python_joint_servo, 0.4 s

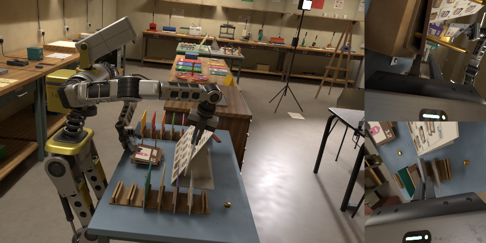R joints 110 28 -119 48 -55 97 110, 552 -265 251, -19 11 -98, 98 -7 -20, 5. L joints 36 52 -106 125 95 33 30, 266 5 62, 50 -86 -13, 11 -9 99, 22. Torso joints 437. Base. Camera 511 -1387 742, -1 94 -35, 99 5 10
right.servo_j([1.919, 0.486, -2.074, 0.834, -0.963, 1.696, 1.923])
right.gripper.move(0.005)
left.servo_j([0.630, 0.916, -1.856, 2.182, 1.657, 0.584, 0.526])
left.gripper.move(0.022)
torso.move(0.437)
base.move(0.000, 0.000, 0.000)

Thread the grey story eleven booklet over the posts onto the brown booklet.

right.servo_j([1.926, 0.569, -2.020, 1.099, -0.632, 1.825, 2.340])
right.gripper.move(0.000)
left.servo_j([0.736, 1.033, -1.831, 2.332, 1.535, 0.464, 0.651])
